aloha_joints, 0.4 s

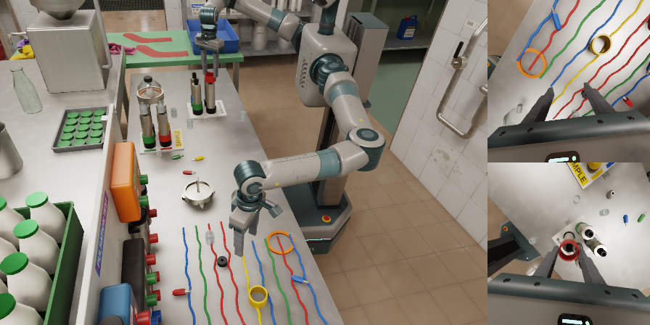R joints 111 31 -98 110 -72 87 24, 536 -112 223, 0 0 -100, 80 -60 0, 52. L joints 80 88 -81 78 91 -89 -44, 443 760 84, 0 -1 -100, 55 83 -1, 76. Torso joints 600. Base. Camera 531 1359 888, -9 -77 -64, -100 9 4
[1.397, 1.542, -1.416, 1.356, 1.581, -1.550, -0.769, 0.60, 1.938, 0.548, -1.702, 1.925, -1.258, 1.526, 0.417, 0.40, 0.600, 0.000, 0.000, 0.000]

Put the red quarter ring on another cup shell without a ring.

[1.478, 1.441, -1.572, 0.852, 1.624, -1.488, -1.173, 0.60, 1.938, 0.549, -1.701, 1.925, -1.258, 1.527, 0.416, 0.36, 0.600, 0.000, 0.000, 0.000]
